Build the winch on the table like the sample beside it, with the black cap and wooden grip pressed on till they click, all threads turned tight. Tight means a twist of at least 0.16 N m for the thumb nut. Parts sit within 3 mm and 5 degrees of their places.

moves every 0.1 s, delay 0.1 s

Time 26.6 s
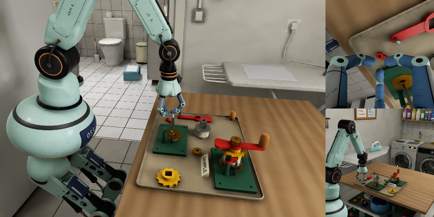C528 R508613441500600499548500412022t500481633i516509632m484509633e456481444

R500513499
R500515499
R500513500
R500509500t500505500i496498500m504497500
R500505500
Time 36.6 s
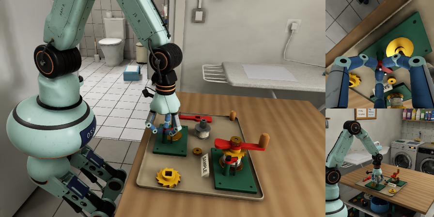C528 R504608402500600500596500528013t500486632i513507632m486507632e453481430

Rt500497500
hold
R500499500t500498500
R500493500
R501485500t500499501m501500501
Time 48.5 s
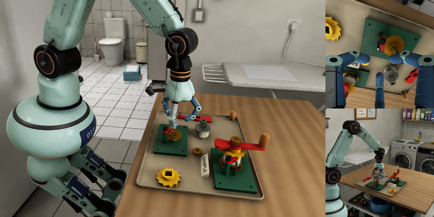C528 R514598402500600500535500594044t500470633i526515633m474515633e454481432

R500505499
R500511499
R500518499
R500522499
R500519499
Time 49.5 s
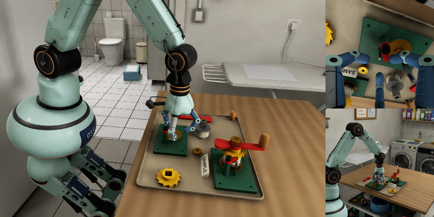C528 R515608401500600500535500594044t500470633i526515633m474515633e459485429

R500500499
R500500499
hold
hold
R500498502
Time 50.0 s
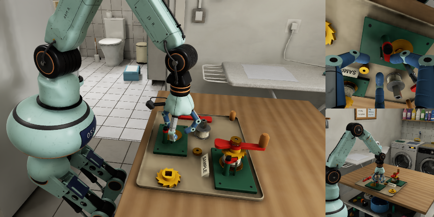C528 R515608400500600500535500594044t500470633i526515633m474515633e459485429

R500495503
R500490502
R500487500
R500491500
hold
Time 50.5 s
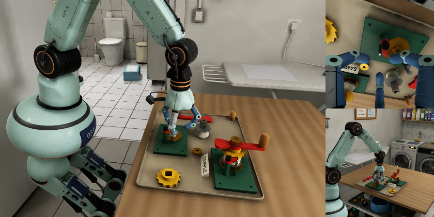C528 R515604401500600500535500594044t500470633i526515633m474515633e457483430

hold
hold
R500493500
R502484501t500504500i497498500m504498500
R509477506500498500500t500506498i494497497m506497497
R518476512500496500500t500503500i497498500m503498500
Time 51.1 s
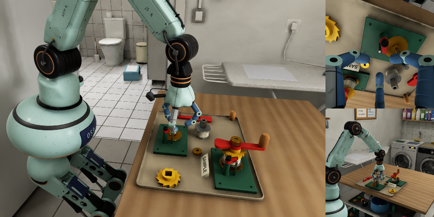C528 R515599402500600500535500594041t500472633i525514633m475514633e455481432

R530487519500494500500t500505498i493496497m506496497
R539502524500493500500t500498501i501500501m499500501
R541512526500493500500t500499501i501501501m499501501
R539514524501493499500t500498501
R528512518501495499500
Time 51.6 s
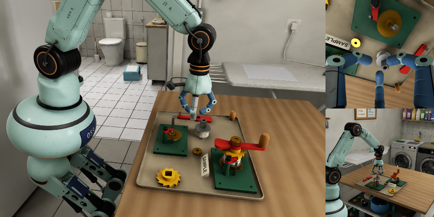C528 R534597413499600499524501597035t500474633i522512632m478512632e466488434

R517508511500497499500
R507503505
hold
R500500500
hold
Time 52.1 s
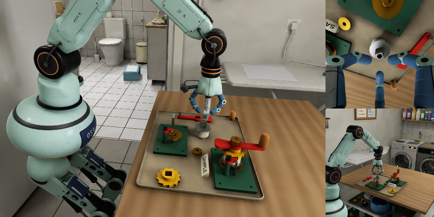C528 R540600417500600500520500598036t500474632i522513633m478513632e469491435

R500501500500499500500
R499506500500496500500
R498513499500494500500
R498521499500494500500
R498525500500495500500
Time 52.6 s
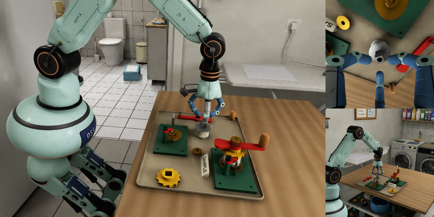C528 R540606417500600500513500599036t500474632i522513633m478513632e471493434

R499522500
R500515500
R500507500500500500500
hold
hold
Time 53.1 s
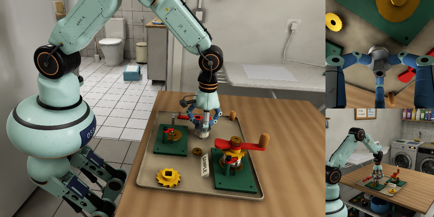C528 R539613417500600500510500599036t500474632i522513633m478513632e474496434

R500500500t500506500i496497500m504498500
hold
Ri496497500m504498500
Rt500503500i495498500m504497500
Rt500503500i495498500m504497500
Ri495498500m504497500
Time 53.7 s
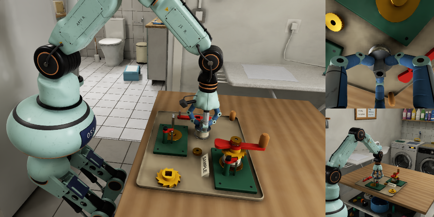C528 R539613417500600500510500599022t500481633i516510633m483510632e474496434

Rt500498500i496497500m504498500
Ri500499500m504498500
Rt500502499i497498498m502499499
Rt500507497i492496495m507496495
Rt500509496i490495493m508495493
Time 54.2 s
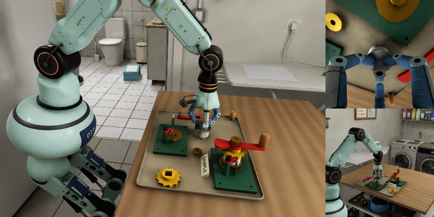C528 R539613417500600500510500599019t500480633i514508633m486508633e474496434

hold
Rm508495494
hold
hold
R499493500500499500500
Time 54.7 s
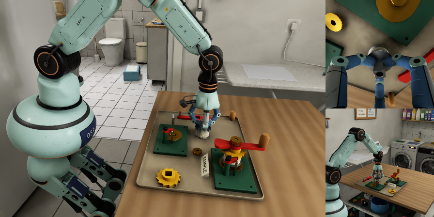C528 R539613417500600500510500599017t500482632i513508632m486508632e474496433

R496483500500496500500
R487468498500489500500i491494493m509495493
R477456496500481500500i492494494m509496494
R465451494500473500500t500507496i490493493m510495493
R458454493500467500500t500508495i489493491m511494492
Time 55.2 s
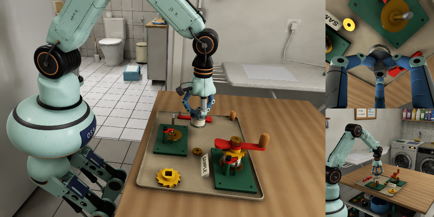C528 R530595416500600500483500599017t500482632i513508632m487508632e460484435

R458465493500465500500t500509494i487492490m512493491
R462479494500469501500
R473491495500477501500
R483499497500486501500
R492501499500493501500
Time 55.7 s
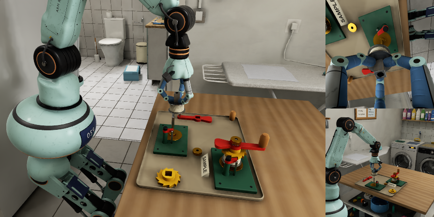C528 R513585413501600501440500580017t500482632i513508632m487508632e445475438

hold
hold
hold
R499502499501501501500
R497504498502501501500
R498505498502501501500
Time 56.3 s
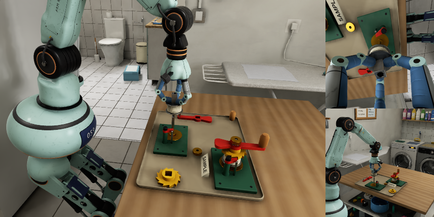C528 R512585413499600501437499578017t500482632i513508632m487508632e444475438

R499506499
R500506500
R500505500
R500503500
hold
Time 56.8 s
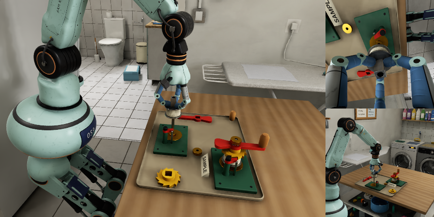C528 R511589412499600503438497578017t500482632i513508632m487508632e446476437

hold
hold
R500505500
R500511500
R500520500
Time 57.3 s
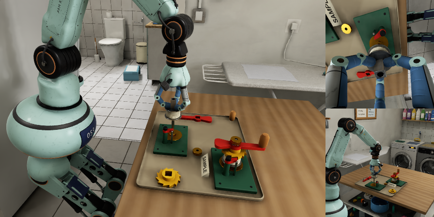C528 R511591412498600503438497578017t500482632i513508632m487508632e448477436

R500527500
R500530500
R500528500
R499521500
R499513500
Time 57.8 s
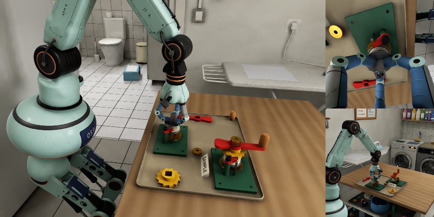C528 R511606412498600503438496578017t500482632i513508632m487508632e456482433

R499506500
R499502500
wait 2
R500501500t500505498i493496496m507497496
Rt500500501i499500500m501500500
Rt500498500i502501500m498501500
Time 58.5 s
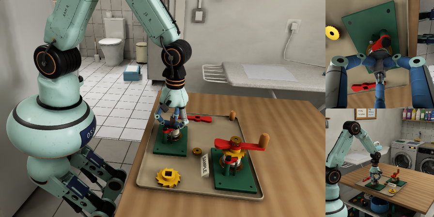C528 R511607412498600503438497578017t500482632i513509632m487508632e456482433

Rt500496500i504502500m496502500
Rt500495499i505502500m496502500
hold
Rt500497500i502501500m498501500
hold
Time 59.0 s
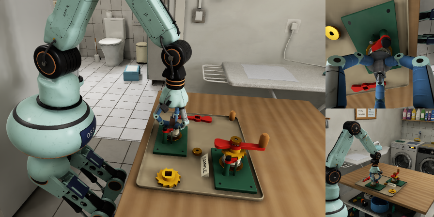C528 R511607412498600503438497578027t500476632i517511632m483511632e456482433

R500496500t500501500
R500489500
R500479499t500493500i509505500m492504500
R500469497t500492501m491504500
R499471490500502500500i508504500
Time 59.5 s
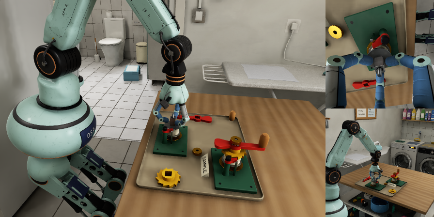C528 R511601412499600503438497578035t500473632i521513632m479513632e451479435

R498482477500504500500
R496497462499506500500
R495510450499508500500
R494519443499510500500
R494525441498510500500
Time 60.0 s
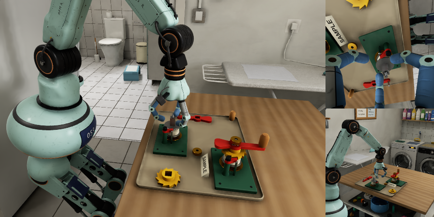C528 R509597394499600503447497585046t500469633i527516632m473515632e453482427

R494527443498510500500
R495526447498509500500
R495522456498507499500
R497515472498505499500
R499508485
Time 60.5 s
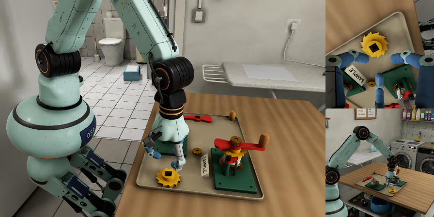C528 R506610366500600501461499592046t500469633i527516632m473515632e460492412

R500504494
R500501499
hold
hold
hold
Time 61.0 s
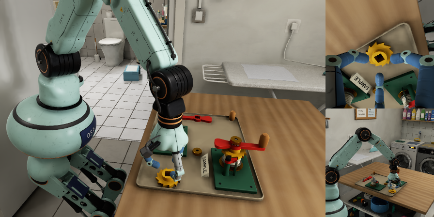C528 R506612364500600500462500593046t500469633i527516632m473515632e460492411

R500504500
R500508501
R501513501
R501515500
R500514500
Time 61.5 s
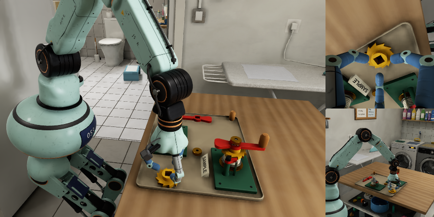C528 R507615364500600500462500593046t500469633i527516632m473515632e462494410

R500509500
R500505501
hold
hold
Rt500504500i496497500m504498500
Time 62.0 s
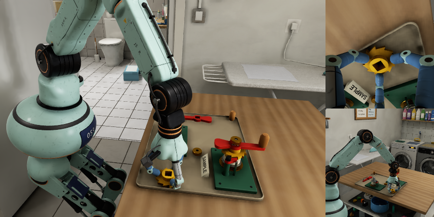C528 R507619364500600500462500593046t500469633i527516632m473515632e463496409

hold
Rm504498500
Rt500506500i496498500m504498500
Ri496498500m504498500
Rt500499500i496498500m504498500
